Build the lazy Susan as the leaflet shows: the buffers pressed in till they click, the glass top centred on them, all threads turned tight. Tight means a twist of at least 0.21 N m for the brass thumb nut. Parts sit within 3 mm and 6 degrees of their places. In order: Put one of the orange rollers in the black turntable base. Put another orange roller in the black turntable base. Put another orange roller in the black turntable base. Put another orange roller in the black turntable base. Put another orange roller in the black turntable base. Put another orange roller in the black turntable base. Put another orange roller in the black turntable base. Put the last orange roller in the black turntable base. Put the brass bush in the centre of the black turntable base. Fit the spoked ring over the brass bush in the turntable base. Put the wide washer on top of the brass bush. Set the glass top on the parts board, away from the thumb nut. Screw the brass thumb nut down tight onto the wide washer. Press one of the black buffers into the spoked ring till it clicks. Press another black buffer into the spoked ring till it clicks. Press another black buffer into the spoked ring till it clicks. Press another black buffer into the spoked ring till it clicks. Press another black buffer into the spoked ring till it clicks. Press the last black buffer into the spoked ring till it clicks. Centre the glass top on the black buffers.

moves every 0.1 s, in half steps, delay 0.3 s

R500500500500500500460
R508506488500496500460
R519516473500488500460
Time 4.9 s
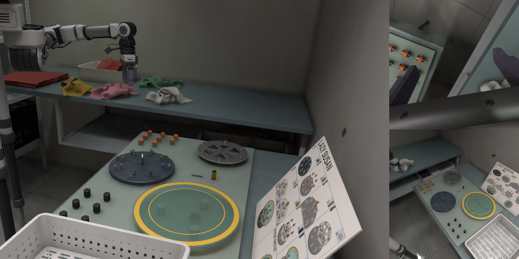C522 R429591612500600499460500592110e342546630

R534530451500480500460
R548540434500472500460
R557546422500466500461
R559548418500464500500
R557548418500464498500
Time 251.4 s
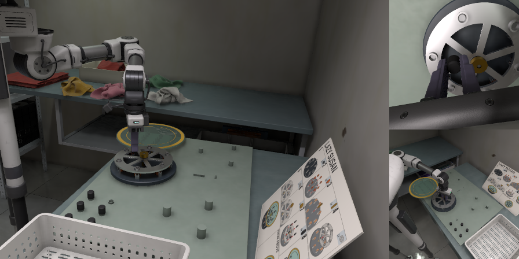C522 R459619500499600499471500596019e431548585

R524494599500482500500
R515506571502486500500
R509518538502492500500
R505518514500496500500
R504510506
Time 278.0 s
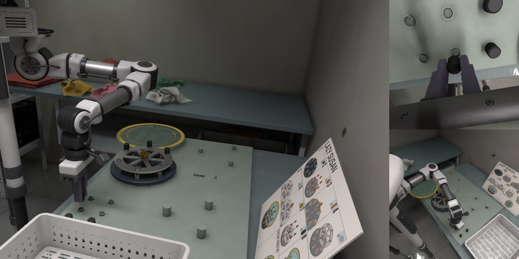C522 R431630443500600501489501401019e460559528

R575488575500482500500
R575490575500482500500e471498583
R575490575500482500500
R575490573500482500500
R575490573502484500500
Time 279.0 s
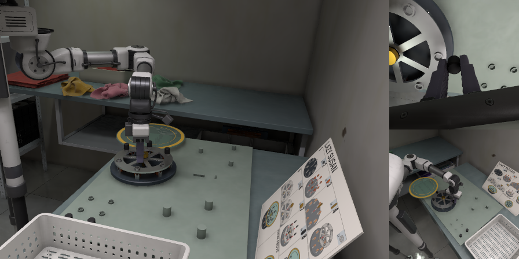C522 R467620478499600500521500402019e448554566

R525516523500490500500
R510516508
R504510504
hold
hold
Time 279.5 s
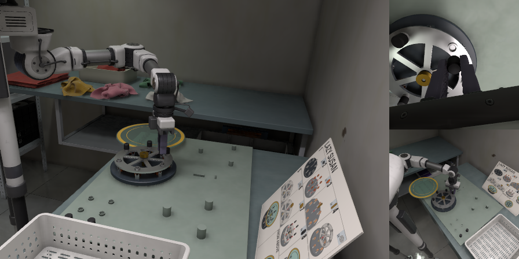C522 R481621493499600500535500406019e442554573

hold
R500514498502498500500
R500530498502496500500
R500534500
R500528502
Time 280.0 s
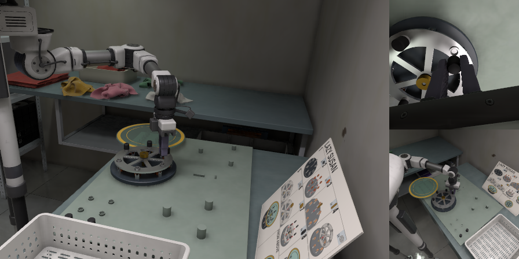C522 R482622493499600500535500406019e442554573

R500520500500500498500e502518502
R500516498
R500516500
R500516500
R500522500
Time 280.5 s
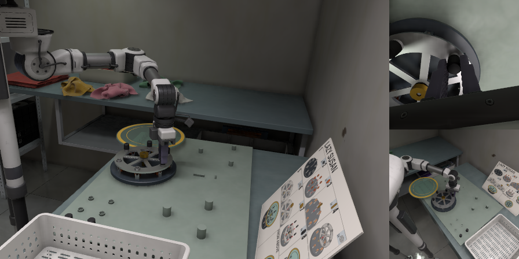C522 R482629493500600501537501407019e443558573

R500528500
R500528500
R500526500
R500518500
R500510500
R500504500
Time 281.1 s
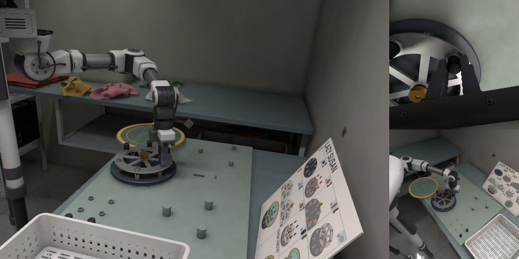C522 R482630493500600501537501407019e443559573

R502498500
hold
R502498500
hold
hold
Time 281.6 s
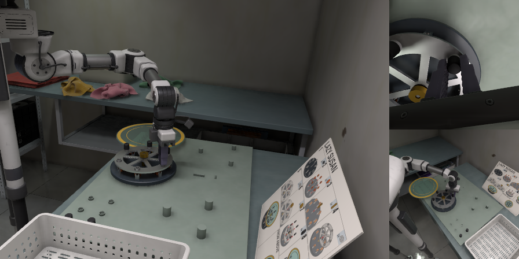C522 R482630493500600500537501407019e443559573

R500498500500500500512
hold
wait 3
R500500500
R500486498500500500505
R498462496500498500500
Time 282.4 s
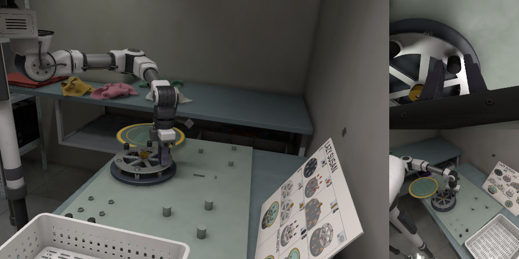C522 R482629493500600500537500407031e443559573

R485454475500496500500
R466466443500496500500
R453486416500494500500
R447498404500494500500
R445502404500494500500
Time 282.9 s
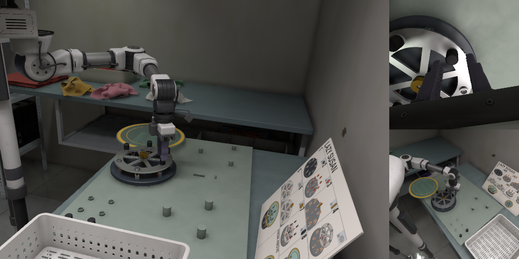C522 R480622489500600500538500408036e445555570

R445502404500494502500
R445502404500494502500
R445502404500494500500
R447502406498494500500
R447502406498494500500e523514411
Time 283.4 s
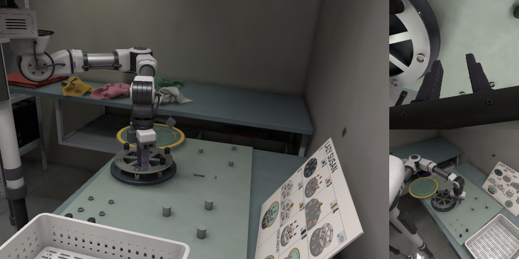C522 R467622467500600501543501410036e453555555

R445504404
R445504404500496500500
R449514410500494500500
R455530420498492500500
R466542443498494500500
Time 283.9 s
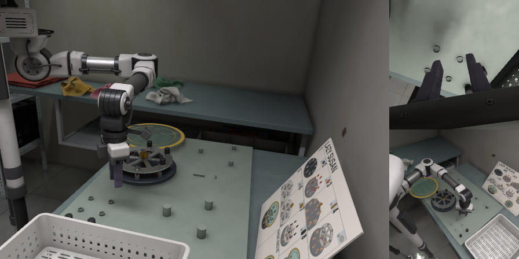C522 R452622441500600501547501412036e460557530

R483540469500496500500
R496530490
R500518498
R500510500498500500500
hold
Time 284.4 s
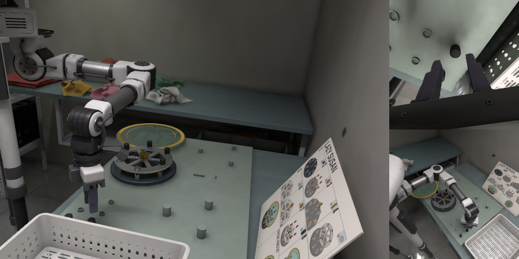C522 R442631423500600501552501415036e461561510

hold
hold
R500522500500498500500
R500542500500496500500
R500544500
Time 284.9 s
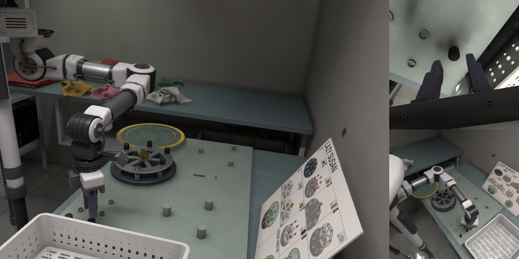C522 R442633423500600500552501415036e461562510

R500532500
R500520500
R500510500
R500504500
hold
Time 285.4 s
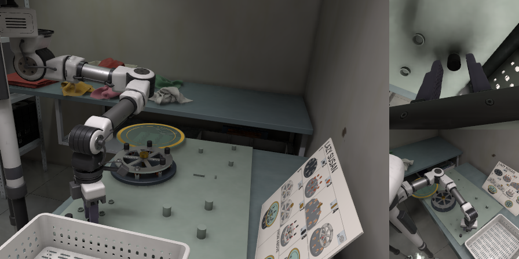C522 R442641423500600501554501416036e460566510

R500500500500500500464
hold
R500502500
hold
hold
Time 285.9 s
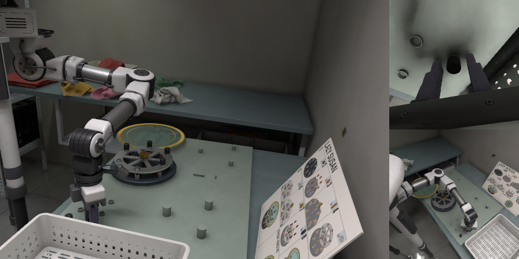C522 R442642423500600500554501416033e460567510

hold
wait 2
R500476502
R500448504500498500500
R499424516500496500500
R501418536500496500500
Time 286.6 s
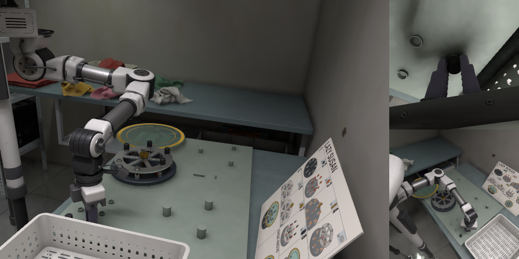C522 R442641423500600500554501416019e460566510

R502438566500496500500
R503464590500496502500
R502480602502496502500
R502486604502496500500
R502490604500496500500
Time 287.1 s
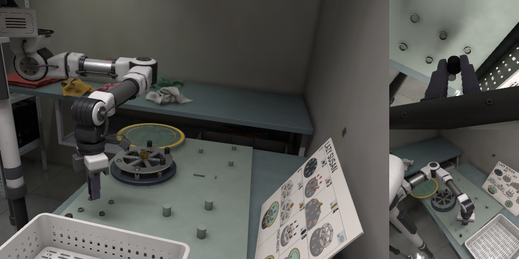C522 R442624436500600500557500418019e461557524

R502492606500496500500e468500613
R502492606
R502490604502496500500
R502490604
R502490604502496502500
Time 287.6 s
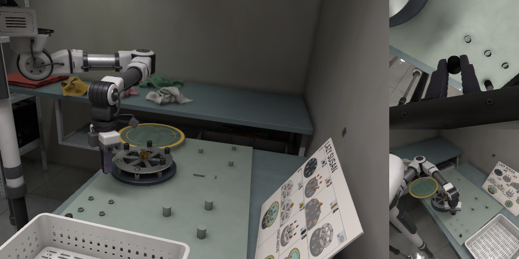C522 R443621462500600499559500420019e456555548

R502490602
R503494594500496500500
R502504566
R501516536
R501516514
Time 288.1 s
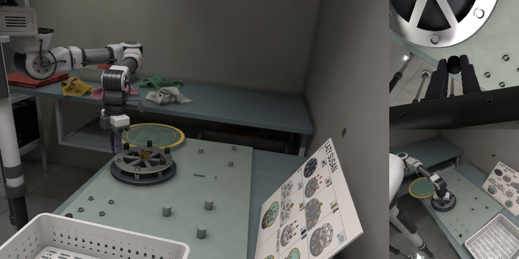C522 R444618492499600500562500422019e435552581

R502510504
hold
hold
hold
R500516500500498500500
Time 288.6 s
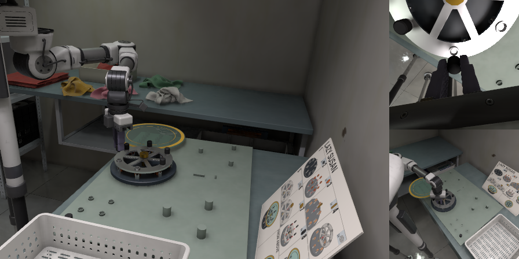C522 R444621496499600500563500422019e431553585

R500530502500496500500
R500534502
R500528500
R500520498
R500514500
R500514500
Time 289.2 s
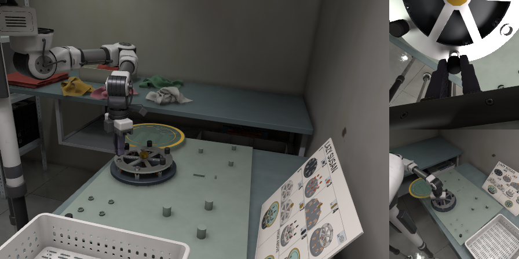C522 R444627497499600500564500423019e432556585

R500518500
R500522500
R500526500
R500526500
R500524500
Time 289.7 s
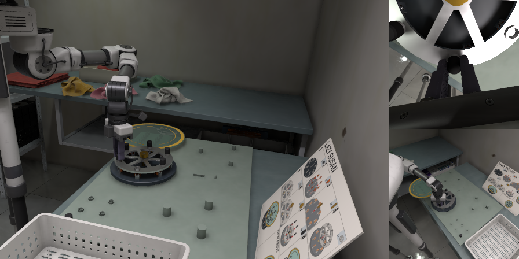C522 R444630497500600500564500423019e432557585

R500516500
R502506500
R502500500
R502496500
R502494500
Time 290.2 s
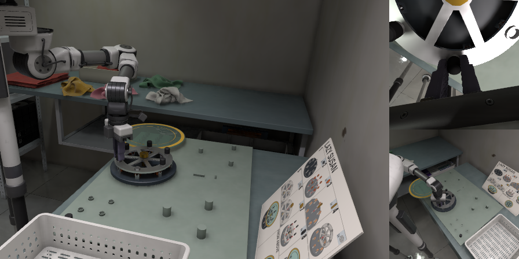C522 R444630497500600500564500423019e432557585

hold
hold
hold
R500496502500500500512
hold
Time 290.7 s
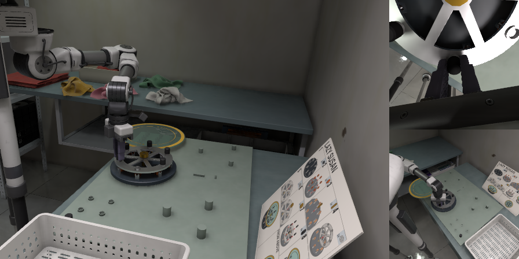C522 R444630496499600500564500423019e432557585

hold
hold
R500498500
hold
R500488498500500500505
R498466498500502500500
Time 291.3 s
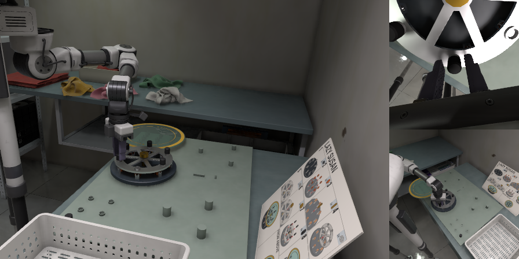C522 R444629497499600500564500423031e432557585

R493458478500504500500
R484468443500508500500
R479482415500512500500
R478494403500512500500
R476502401500510500500
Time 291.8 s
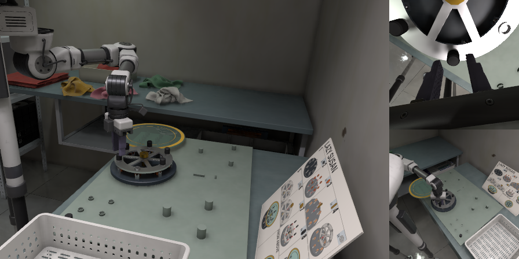C522 R443622493499600500563500422036e436554581

R474504401500510500500
R474502401500510500500
R476502401500510500500
R476502401498512500500
R476502401498512500500
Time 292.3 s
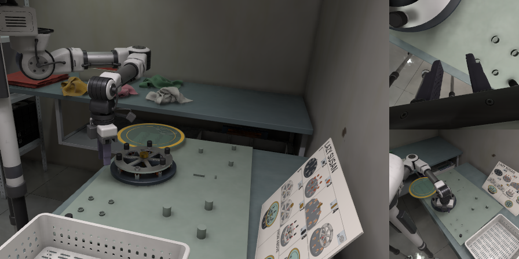C522 R436622468499600501554501416036e454555552

R476502401500510500500e520512389
R476504401500510500500e512516390
R477516409498512500500
R481534423498512500500
R486544445500510500500
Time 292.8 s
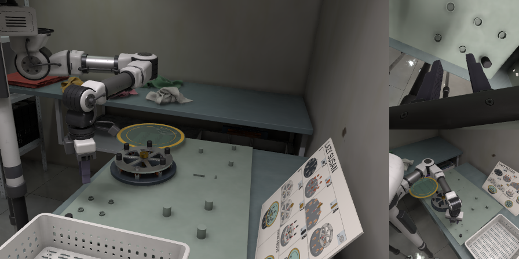C522 R430622441499600501545501411036e461557522

R493540474500508500500
R500528492
R500518500
R500508500
hold
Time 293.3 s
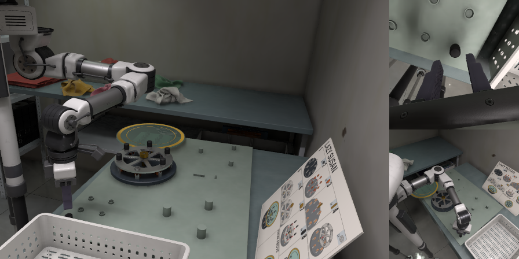C522 R426631426499600501537501407036e460562508

hold
R500522500
R500542500500498498500
R500544500
R500532500500498500500
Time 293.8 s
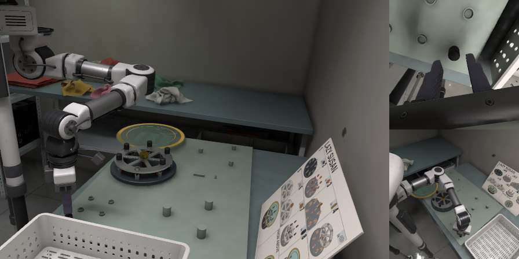C522 R426632426499600501537501407036e460563508

R500522502
R500512500
hold
hold
R500500500500500500464
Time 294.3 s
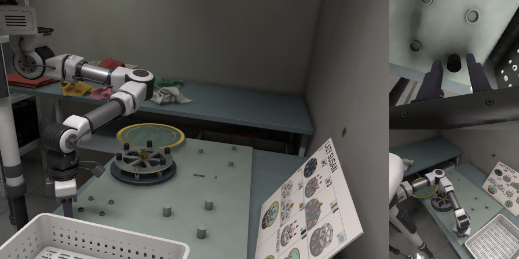C522 R426642426500600501538501408036e460567508

hold
hold
hold
hold
hold
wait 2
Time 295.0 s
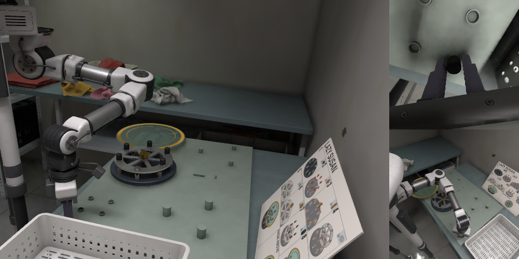C522 R426642426500600501538501408019e460568508

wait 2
R500472500500498500500
R502444504500496500500
R511424520498492500500
R525420541500488500500
R540438566500488500500
R551466584502488500500
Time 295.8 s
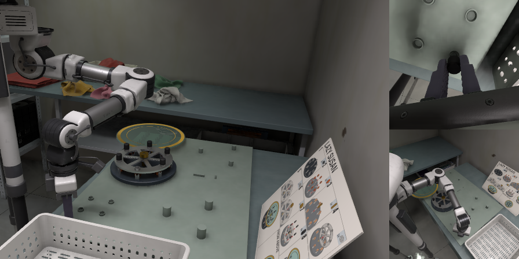C522 R426634427500600501540501408019e460562511

R557484594502488502500
R559486594500490502500
R561488594500490500500
R559488594502490500500
R559488594502490500500e462492603
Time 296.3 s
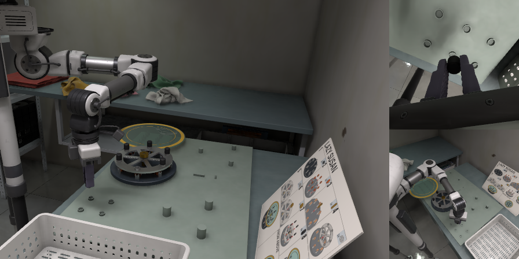C522 R439622447499600500550501414019e459556537

R559488594500490500500e456498594
R559488594500488500500
R553492586502488500500
R538504561502492500500
R521514535500496500500
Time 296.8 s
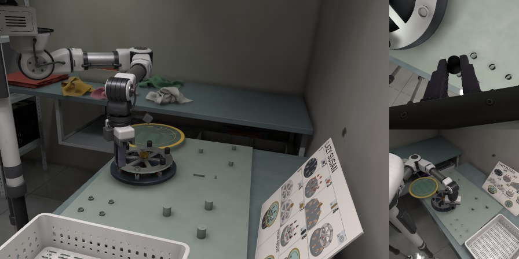C522 R455619472499600500558500419019e449554564

R509516514500496498500
R504510504
hold
hold
R500500500
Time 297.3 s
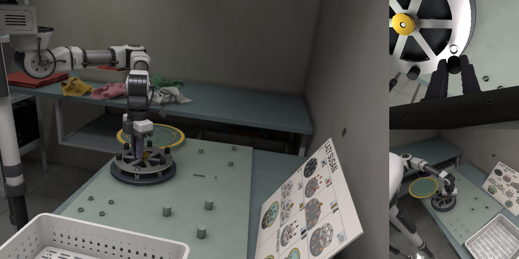C522 R462621484499600500563500423019e444554571

hold
R500502500
R500516500
R500530500500498500500
R500532500
R500528500
R500522500
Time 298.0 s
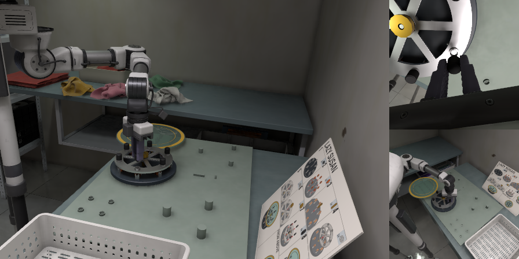C522 R462623484500600500563500423019e444555571

R500516500
R500514500
R500516500
R500522500
R500528500
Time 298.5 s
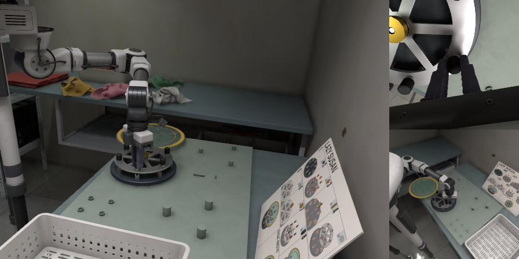C522 R462629484500600500564500423019e444558571

hold
hold
R500518500
R500510502500500502500
R500502502
R500498502
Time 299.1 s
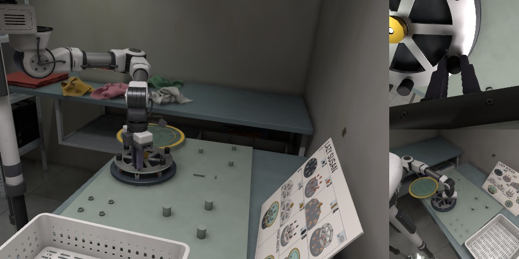C522 R462630484500600500564500423019e444559571

R500496500
hold
hold
hold
R500496502502500500512
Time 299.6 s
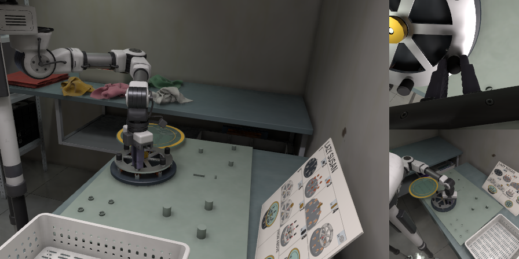C522 R462630484499600500564500423019e444559571

hold
hold
hold
R500500500
hold
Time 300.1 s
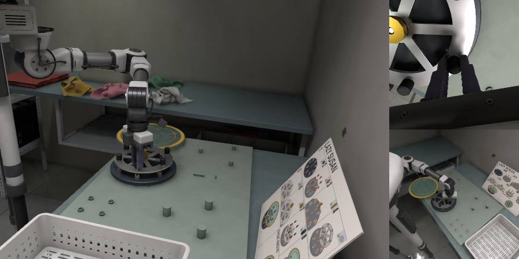C522 R462630484500600500564500423021e444558571

R500488500
R498466500
R501450514494498496500
R509444538487496485497
R511452568481496477500
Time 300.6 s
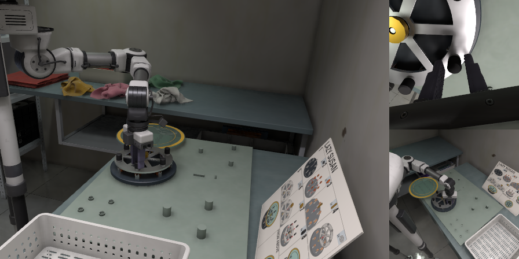C522 R462628484499600501564501423031e444558571

R513466593479496473500
R512480605477494471500
R510490606477494471500
R506494608477496471500
R504496610477496471500
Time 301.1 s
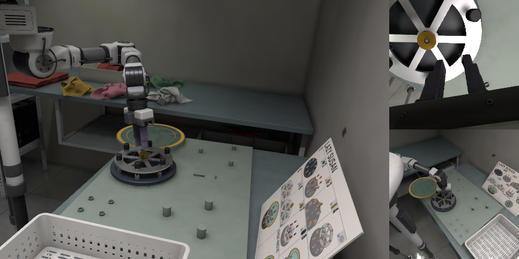C522 R464616500517598486565479427028e418555595

R500498610475496471500
R496500610475496473500
R490500610475494473500
R484498607475494473500
R480498607475496473500e360568447
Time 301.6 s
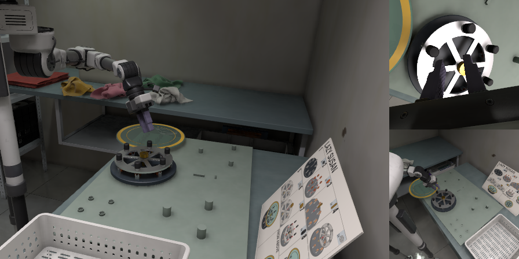C522 R466614529543584466557446438028e368569608

R474500607475498473500e380576436
R466502605475498473500e401582426
R458504601475498473500e423584421
R452504596475498473500e443582420
R445506592475498473500e461576425
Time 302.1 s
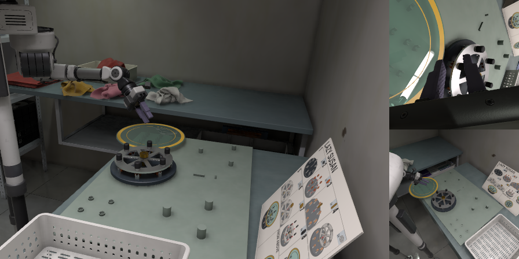C522 R461614555561563452544423455028e337583597

R437510586473498473500e475568429
R427516575473500475500e482560435
R420524563475500475500
R412534549475500475500
R421552533477500477500
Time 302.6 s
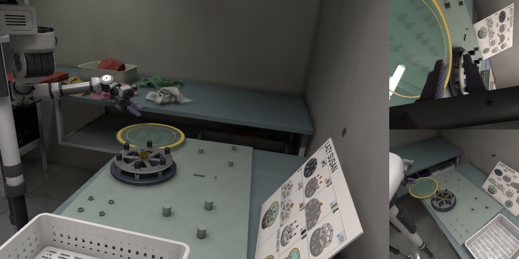C522 R446615582576529442521404480028e321607573

R439576520485502485500
R462586509492502494500
R484580501
R496556498
R500528496500502502500
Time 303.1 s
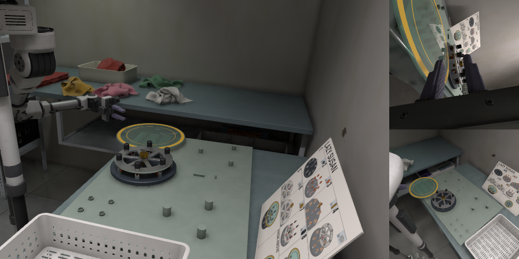C522 R426629593579502439501400499028e321618561

hold
hold
hold
R516498499
R532498493
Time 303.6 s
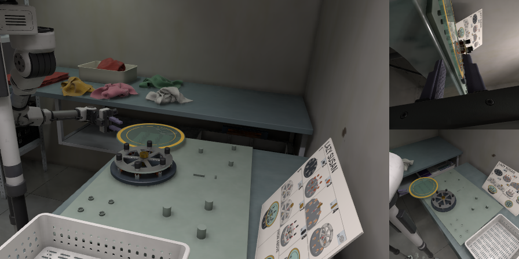C522 R425639593579501439501400500028e323619560

R544500488
R548500488
R550500488
R546500488
R538500489
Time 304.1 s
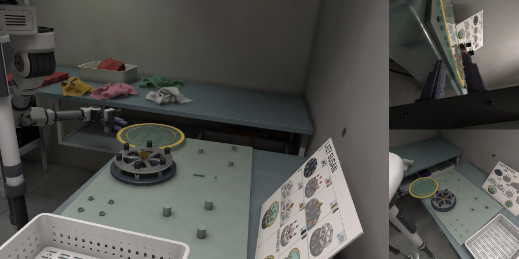C522 R433638591579501438502400500028e327621562

R528500493
R516500497
hold
hold
R498500500500500500473
